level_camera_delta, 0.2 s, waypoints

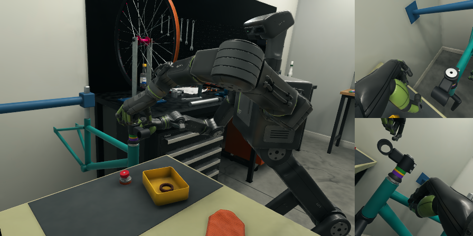R -156 396 983, -61 69 -38, -60 -72 -36, 0, tips 14 41 124, 21 51 126, 4 50 125, -12 51 122, -28 53 109. L -132 271 792, -5 97 24, 98 0 22, 31, tips 16 -15 111, 16 -79 112, 6 -44 74, -10 -40 66, -22 -40 59. Base. Camera 414, 2 28 96, 100 -6 0

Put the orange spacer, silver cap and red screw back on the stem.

R500500500t500502499i499497499m500499500r500500500l500501500 L500502482504518500501t499500498i500500499m500500499r500501500l500500500 B500500500
